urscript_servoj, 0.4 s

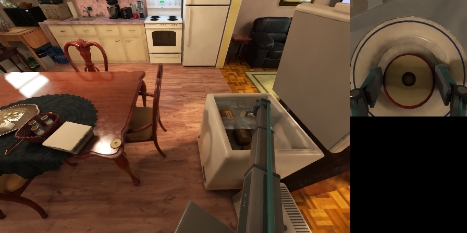R joints -2 81 263 263 5 -62 166, 1097 53 39, 33 8 -94, 25 -97 0, 70. Torso joints 532. Base. Camera 23 213 907, 58 36 -73, 54 -84 0
servoj([-0.0347, 1.4143, 0.263, 0.263, 0.0817, -1.0794, 2.9003])
rq_move(70)
set_torso([0.532])
set_base([0.000, 0.000, 0.0000])

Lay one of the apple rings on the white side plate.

servoj([-0.0354, 1.3945, 0.263, 0.263, 0.0790, -1.0589, 2.9001])
rq_move(76)
